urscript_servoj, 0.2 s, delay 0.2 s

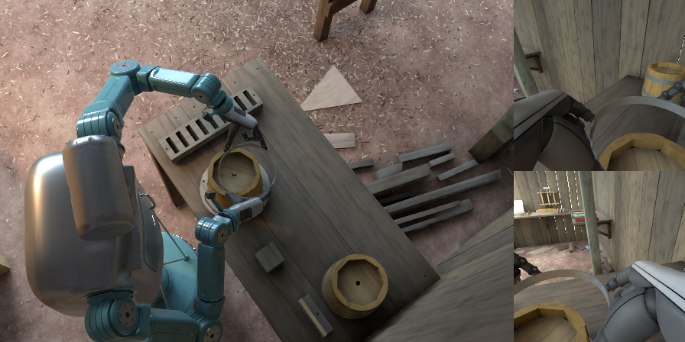R joints 41 11 -55 123 11 -82 90, 429 82 210, 7 68 -73, 99 -10 0, 75, tips 14 -14 122, 15 108 122, 6 44 75. L joints 16 56 -7 123 74 -61 41, 444 223 212, -6 -62 -78, -100 9 0, 72, tips 14 13 123, 15 -105 124, 6 -43 74. Torso joints 329. Base. Camera 349 -394 1683, 7 34 -94, 99 -16 2
servoj([0.7081, 0.1974, -0.9601, 2.1545, 0.1957, -1.4344, 1.5640]) # right
rq_move(57) # right
set_thumb([0.014, -0.014, 0.122]) # right
set_index([0.015, 0.108, 0.122]) # right
set_middle([0.006, 0.044, 0.075]) # right
servoj([0.2870, 0.9754, -0.1168, 2.1518, 1.2855, -1.0684, 0.7073]) # left
rq_move(64) # left
set_thumb([0.014, 0.013, 0.123]) # left
set_index([0.015, -0.105, 0.124]) # left
set_middle([0.006, -0.043, 0.074]) # left
set_torso([0.329])
set_base([0.000, 0.000, 0.0000])

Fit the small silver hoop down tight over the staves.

servoj([0.6457, 0.1528, -1.0378, 2.1797, 0.0981, -1.4367, 1.5979]) # right
rq_move(98) # right
set_thumb([0.027, 0.014, 0.128]) # right
set_index([0.017, 0.091, 0.127]) # right
set_middle([0.006, 0.044, 0.074]) # right
servoj([-0.0541, 1.0052, 0.1201, 2.2167, 1.4112, -0.9329, 0.6213]) # left
rq_move(104) # left
set_thumb([0.025, -0.002, 0.127]) # left
set_index([0.020, -0.090, 0.128]) # left
set_middle([0.006, -0.044, 0.074]) # left
set_base([0.000, 0.000, 0.0003])
